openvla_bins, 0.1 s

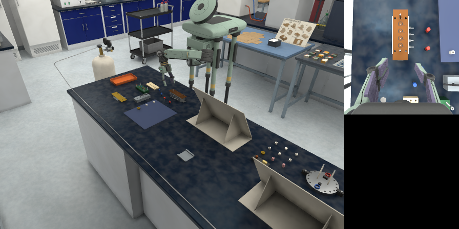R -27 -260 2035, 23 92 31, -77 36 -52, 66. Base. Camera 1027, 0 -83 -56

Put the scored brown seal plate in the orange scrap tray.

131 135 129 127 128 127 139 128 128 128
